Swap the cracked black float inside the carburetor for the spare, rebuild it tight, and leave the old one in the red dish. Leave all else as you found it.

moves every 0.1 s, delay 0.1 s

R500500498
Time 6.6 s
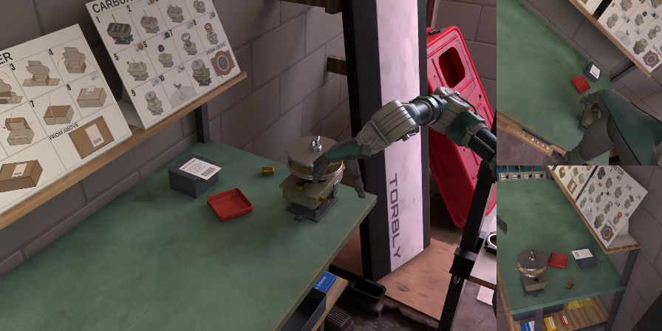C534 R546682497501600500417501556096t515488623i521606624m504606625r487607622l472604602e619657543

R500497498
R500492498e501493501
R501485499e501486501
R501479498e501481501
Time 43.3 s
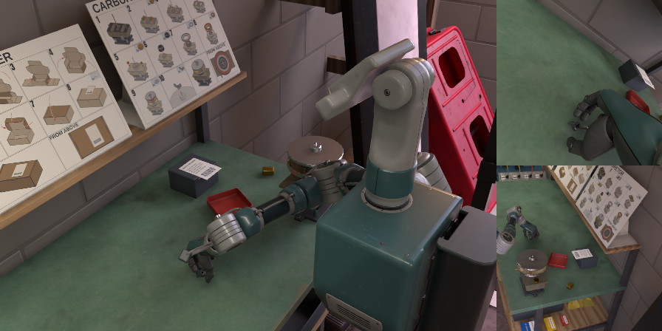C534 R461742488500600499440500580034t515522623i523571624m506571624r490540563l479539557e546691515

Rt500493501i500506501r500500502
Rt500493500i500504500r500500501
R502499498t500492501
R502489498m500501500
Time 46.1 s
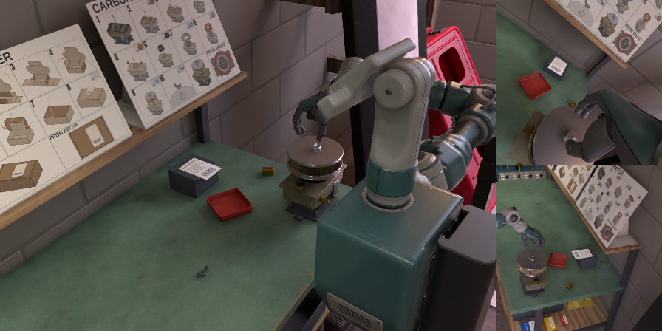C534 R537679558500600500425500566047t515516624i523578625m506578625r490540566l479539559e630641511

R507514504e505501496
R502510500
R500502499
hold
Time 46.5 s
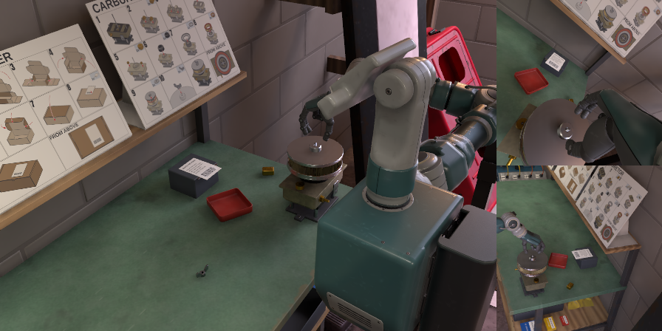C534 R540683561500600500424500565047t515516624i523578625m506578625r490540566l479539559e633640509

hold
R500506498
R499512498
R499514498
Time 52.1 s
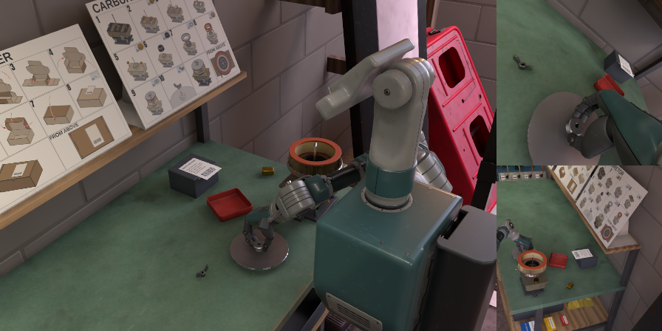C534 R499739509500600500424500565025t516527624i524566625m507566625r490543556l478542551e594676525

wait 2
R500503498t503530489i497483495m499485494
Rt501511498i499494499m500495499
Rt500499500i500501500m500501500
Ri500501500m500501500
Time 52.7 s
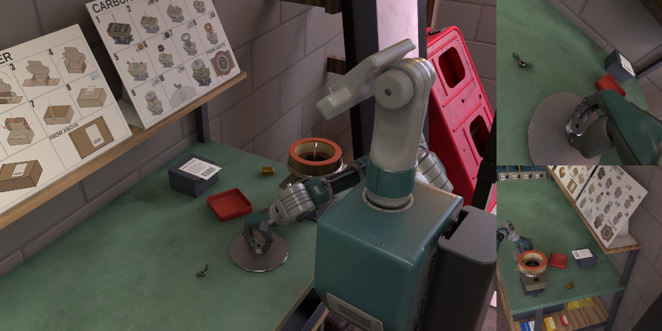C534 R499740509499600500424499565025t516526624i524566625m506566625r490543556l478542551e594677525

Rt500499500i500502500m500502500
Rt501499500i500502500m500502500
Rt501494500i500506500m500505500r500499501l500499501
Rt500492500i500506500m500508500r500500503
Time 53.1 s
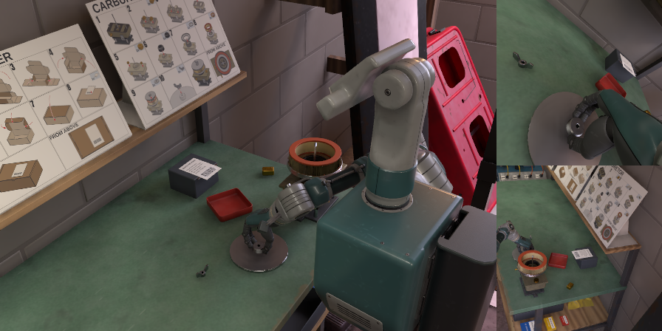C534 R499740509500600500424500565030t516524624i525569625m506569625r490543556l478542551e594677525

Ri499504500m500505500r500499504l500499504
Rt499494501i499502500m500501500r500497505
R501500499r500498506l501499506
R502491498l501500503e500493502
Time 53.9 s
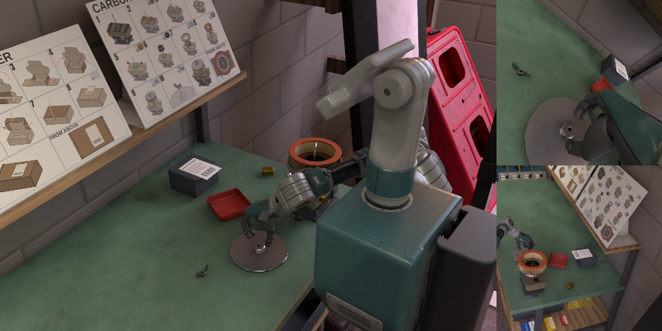C534 R499730509500600500424500565043t515517625i524575625m506574625r490540566l478540559e594673526

R504452505t500502500
R508455515
R512461525500500499500
R517469534
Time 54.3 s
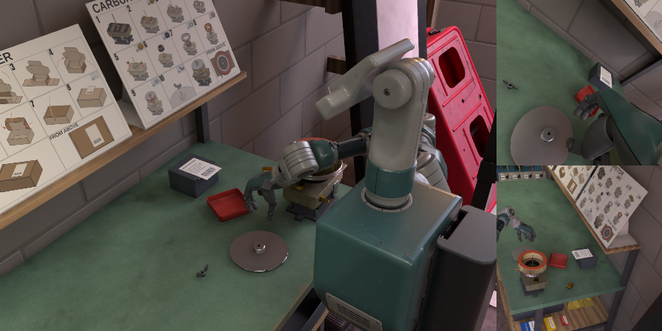C534 R501711515500600500424500565040t515519625i524575625m506574625r490540566l479539559e597664528

R519475539499500499500
R520478541
R519478541
R520479541500500499500
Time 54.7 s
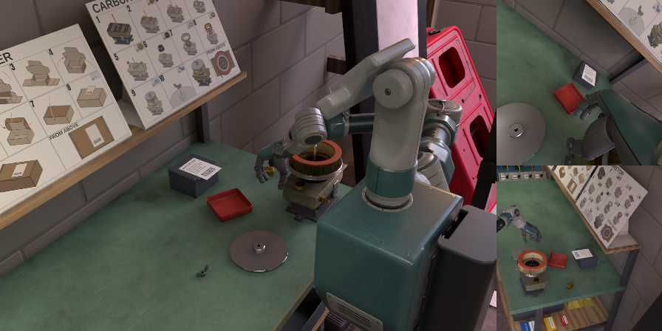C534 R509700532501600499424502565040t515519625i524575625m506574625r490540566l479539559e609655525

R520478541
R520478541499500499500
R520479541
R520479541500500499500
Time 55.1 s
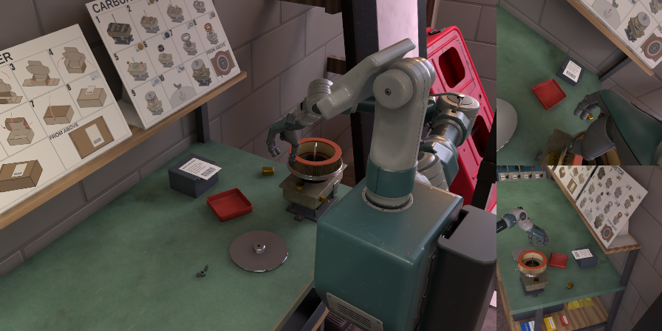C534 R518691551503600497424504565040t515519625i524575625m506574625r490540566l479539559e616650522

R520480540500500499500
R518487537
R516497531
R509509518500500499500
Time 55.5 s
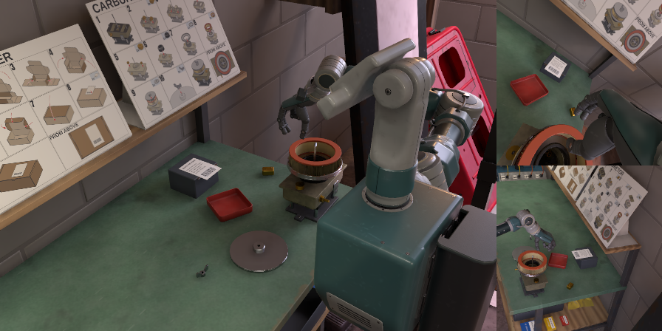C534 R526685568503600497424505565040t515519625i524575625m506574625r490540566l479539559e617648521

R503517505
R500513499
R500504498
R500500498
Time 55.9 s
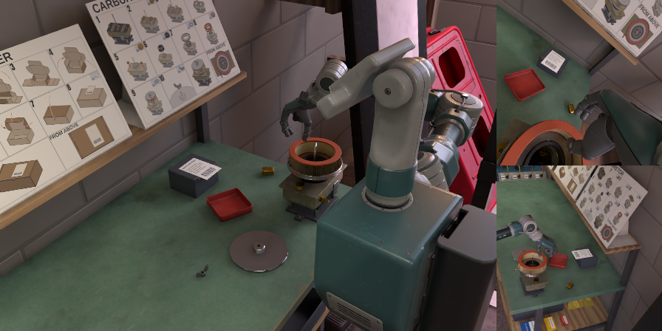C534 R527690572504600496424505565040t515519625i524575625m506574625r490540566l479539559e617649521

hold
R500501498
R500506498
R500512498
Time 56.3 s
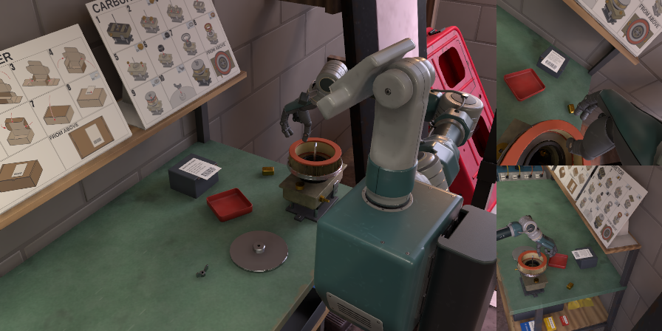C534 R527690571504600497424505565040t515519625i524575625m506574625r490540566l479539559e618649521

R500515499
R500515499
R500514498
R500513498
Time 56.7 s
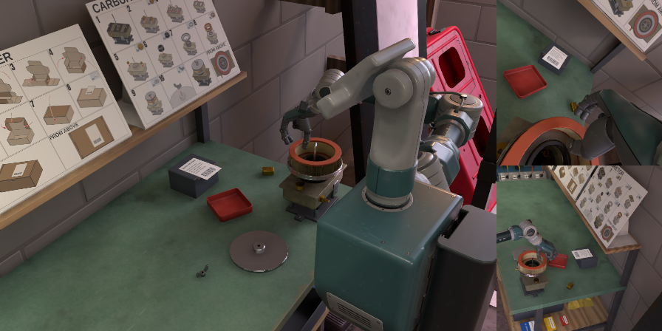C534 R527697572504600496424506565040t515519625i524575625m506574625r490540566l479539559e618649521

R500507498
R500502498
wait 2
R500499499t500505500i500495500m500495500
hold
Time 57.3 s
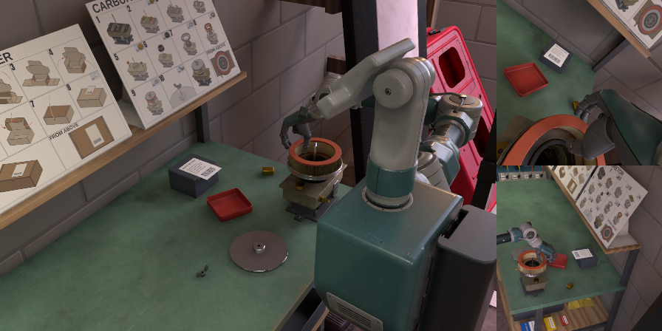C534 R527700571504600497424505565040t515519625i524575625m506574625r490540566l479539559e618650521

Rt500505500i500495500m500495500
Rt500505500i500495500m500495500
Rt500505500i500495500m500495500
Rt500505500i500495500m500495500
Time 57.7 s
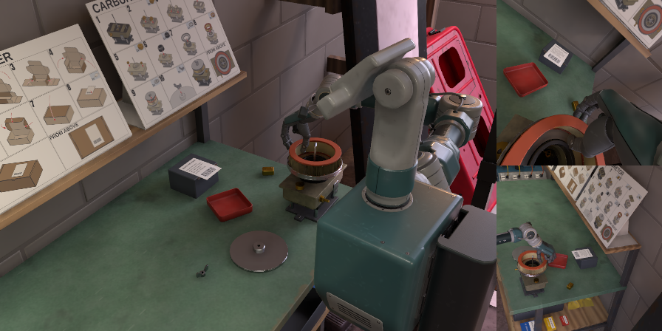C534 R527700572504600497424505565028t515525625i524568625m506568625r490540566l479539559e618650521

Rt500505500i500495500m500495500
Rt500505500i500495500m500495500
Rt500505500i500495500m500495500
Rt500505500i500494500m500495500
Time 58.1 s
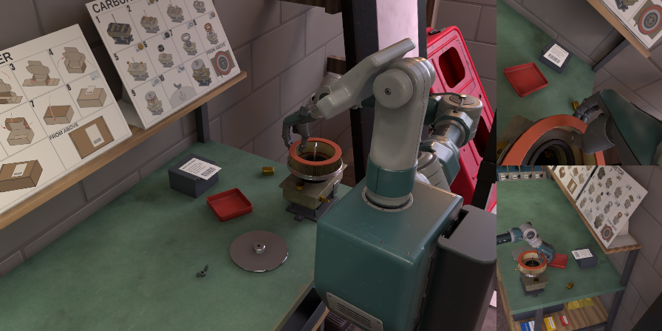C534 R527700572504600497424505565016t515531625i524562626m506562625r490540566l479539559e618650521

Rt499501500i500494500m500501500
Rt500508498i499497499m500497499
Rt501519493i498493496m500492496r500500497l500500498
Rt503528488i497488494m499487494
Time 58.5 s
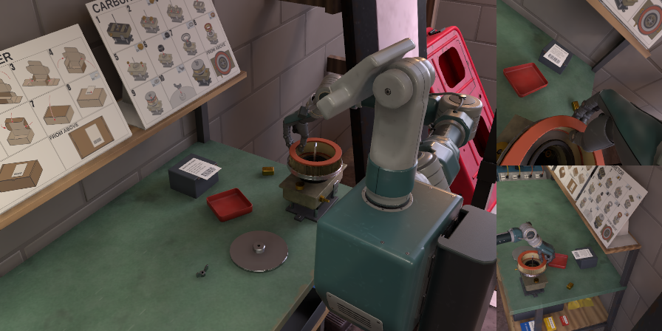C534 R527700572504600497424505565012t515532625i524559626m506560626r490540566l479539559e618650521

R500493498t503529487i498486494m499487493r500500497l501500497
R500481498i498485494m499486493r500500497
R500466498t503527488r500500497l501500497
R500455497m499487494r500500497
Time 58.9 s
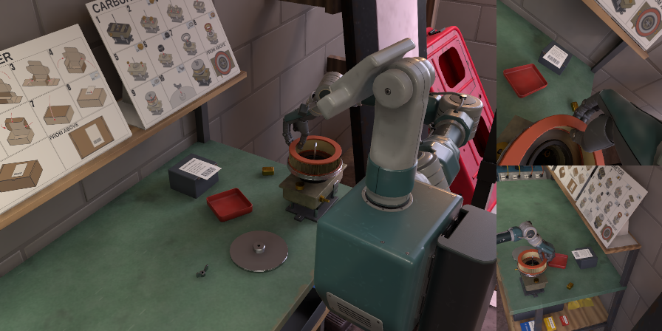C534 R527697572504600497424505565009t515535624i524559625m506559625r490540562l479539556e618649521

R496451493i497486495r500500497l500500498
R490454486l500500498e490496507
R482469475r500501497
R473491465
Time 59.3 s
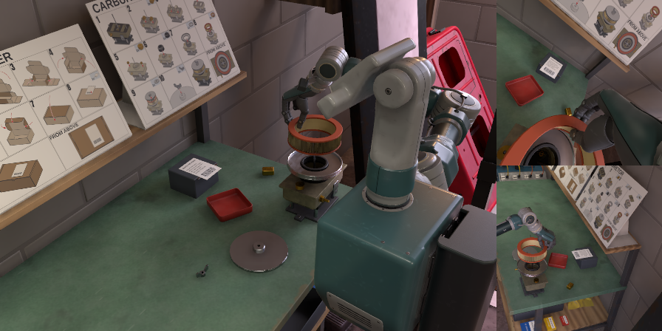C534 R525677569504600497424505565009t515535624i524559625m506559625r491540559l479539554e615648522

R469508460t504528488l500501499
R468515460
R468517460r499501499l500501499
R468517459e477507509
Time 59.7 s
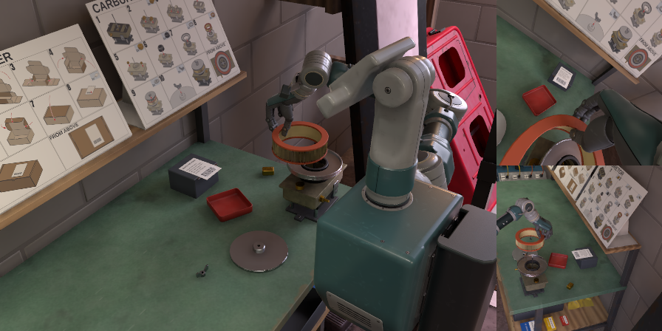C534 R513678553504600497424505565009t516535624i524559625m506559625r491541557l479540552e608650526

R468517459499500500500
R469516460i497485494r500502499l500501499
R469519460
R470524462
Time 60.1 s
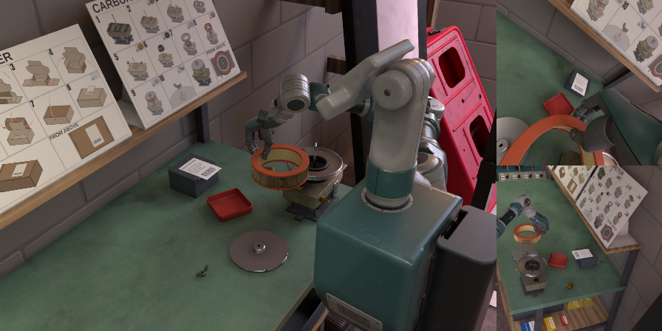C534 R499686536504600497424505565009t516535624i524559625m506559625r490542556l478541551e597654530

R474531467
R480538473
R487545481
R493549490500501501500
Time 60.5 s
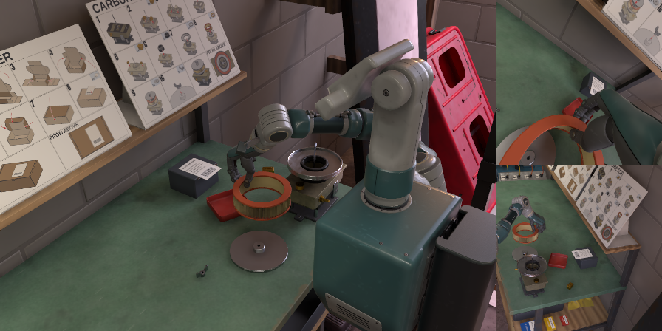C534 R488699523504600497424506565009t516535624i524559625m506559625r490543556l478541551e584662531

R497551496e502517495
R499551497500500500500e502515495
R500544498
R501533499
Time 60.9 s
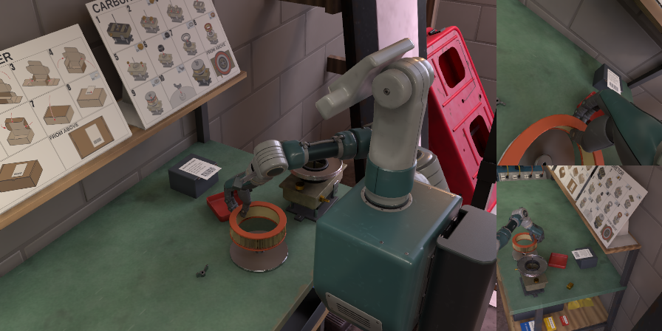C534 R486721520504600496425505566009t516535624i524559625m506559625r490543556l478541551e583670529

R501519499
R500508499
hold
R500499498
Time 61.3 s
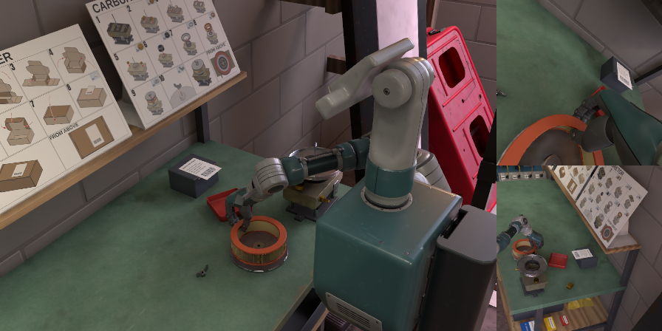C534 R486731520504600496425505565009t516535624i524559625m506559625r490543556l478541551e583674528

hold
R501501499
R501506500
R501509501
R500507500
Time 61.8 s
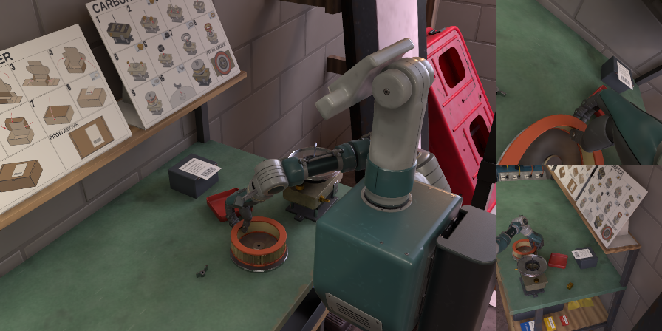C534 R486733520504600496425505565009t516535624i524559625m506559625r490543556l478541551e583675527

R500504499
hold
hold
hold
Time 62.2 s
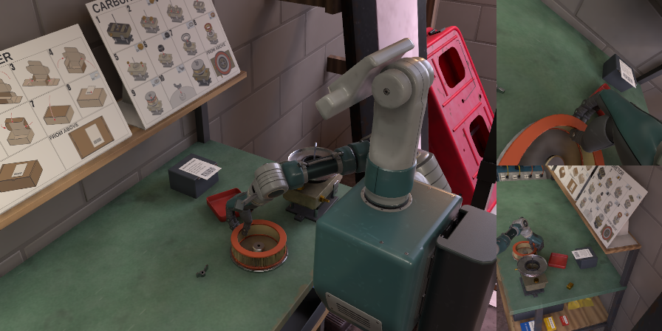C534 R486735521504600496425505565009t516535624i524559625m506559625r490543556l478541551e584676527

Rt501514495i499492497m500494497
Rt500501500i500499500m500499500
Rt500499500i500501500m500501500
Rt500499500i500502500m500502500
Rt500499500i500502500m500502500
Rt500498500i500503500m500503500
Rt500492499i500507500m500508500r500498504l500500502
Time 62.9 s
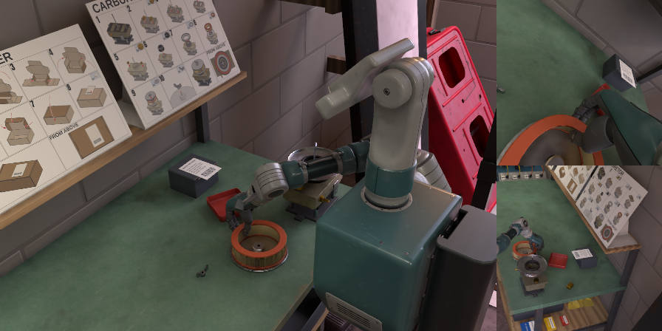C534 R486735521504600496425505565014t515532625i524561626m507561625r490543556l478541551e584676527

Rt500494500m500506500r500499504l500499503
Rt500496500m500504500r500498507l501498506
Rl500499504
Rr500500503
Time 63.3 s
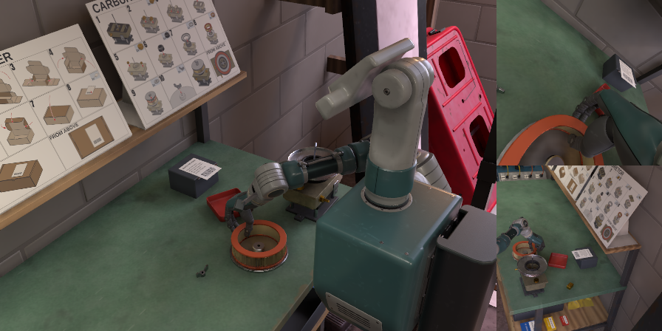C534 R486735521504600496425505565027t515525625i524568626m507568625r490541560l478540554e583675527

Rr500500502l500500502
R500494498r500500502
R500483498
R500472499r500500502l501500501
